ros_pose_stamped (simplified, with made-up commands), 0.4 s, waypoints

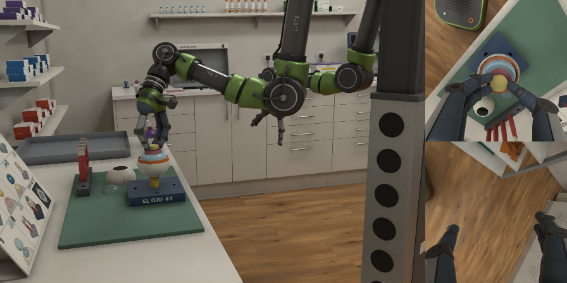R 538 -221 59, 42 0 -91, 91 0 42, 126, tips 0 -75 146, 12 74 147, -12 74 147. L 396 467 166, 0 -1 -100, -14 99 -1, 23, tips 0 27 145, 12 -14 146, -12 -13 147. Base. Camera -559 1181 448, 69 -68 -23, -71 -71 -2
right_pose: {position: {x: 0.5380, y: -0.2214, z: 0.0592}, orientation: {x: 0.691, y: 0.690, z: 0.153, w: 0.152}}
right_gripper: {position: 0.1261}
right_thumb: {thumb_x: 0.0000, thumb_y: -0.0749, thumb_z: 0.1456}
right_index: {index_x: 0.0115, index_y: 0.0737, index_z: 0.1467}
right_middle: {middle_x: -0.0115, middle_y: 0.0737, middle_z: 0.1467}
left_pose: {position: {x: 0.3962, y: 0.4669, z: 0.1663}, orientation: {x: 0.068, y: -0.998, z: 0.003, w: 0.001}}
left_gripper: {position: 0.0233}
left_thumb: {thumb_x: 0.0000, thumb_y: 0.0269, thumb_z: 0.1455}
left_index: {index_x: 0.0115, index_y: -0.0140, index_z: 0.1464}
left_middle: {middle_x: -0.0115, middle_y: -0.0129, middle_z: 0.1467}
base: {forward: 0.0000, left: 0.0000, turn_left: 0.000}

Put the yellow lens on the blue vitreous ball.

right_pose: {position: {x: 0.5375, y: -0.2215, z: 0.0592}, orientation: {x: 0.691, y: 0.690, z: 0.153, w: 0.151}}
right_index: {index_x: 0.0115, index_y: 0.0736, index_z: 0.1468}
right_middle: {middle_x: -0.0115, middle_y: 0.0736, middle_z: 0.1468}
left_pose: {position: {x: 0.3961, y: 0.4670, z: 0.1663}, orientation: {x: 0.068, y: -0.998, z: 0.004, w: 0.001}}
left_gripper: {position: 0.0252}
left_thumb: {thumb_x: 0.0000, thumb_y: 0.0286, thumb_z: 0.1456}
left_index: {index_x: 0.0115, index_y: -0.0157, index_z: 0.1466}
left_middle: {middle_x: -0.0115, middle_y: -0.0146, middle_z: 0.1469}
base: {forward: 0.0001, left: 0.0000, turn_left: 0.000}
